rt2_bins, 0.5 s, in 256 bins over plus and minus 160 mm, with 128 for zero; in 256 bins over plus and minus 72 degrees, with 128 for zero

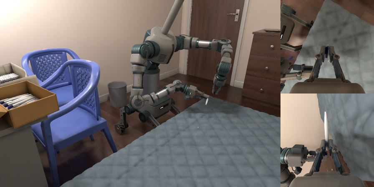R 518 15 115, 89 37 -28, -31 3 -95, 9. L 530 119 134, -28 25 -93, 87 47 -13, 12. Base. Camera 1068 -1167 691, -65 64 -40, 71 71 -2

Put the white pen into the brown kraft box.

0 136 129 131 131 119 115 255 123 121 131 132 134 104 255 128 128 128
